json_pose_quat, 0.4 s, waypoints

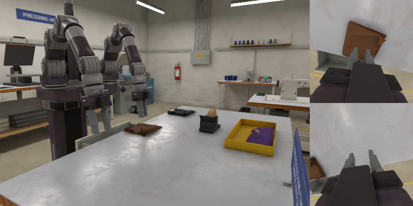R 563 -319 964, 20 0 -98, 0 -100 0, 44. L 487 8 940, 13 1 -99, 21 -98 2, 24. Base. Camera 1143 -802 1195, -57 80 -19, 81 58 0
{"right": {"position": [0.563, -0.319, 0.964], "rotation": [0.002, -0.995, 0.002, -0.100], "gripper": 0.044}, "left": {"position": [0.487, 0.008, 0.940], "rotation": [0.002, 0.992, 0.106, 0.065], "gripper": 0.024}, "base": [0.000, 0.000, 0.000]}

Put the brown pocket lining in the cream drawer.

{"left": {"position": [0.494, 0.052, 0.908], "rotation": [0.014, 0.999, 0.040, -0.001], "gripper": 0.046}}
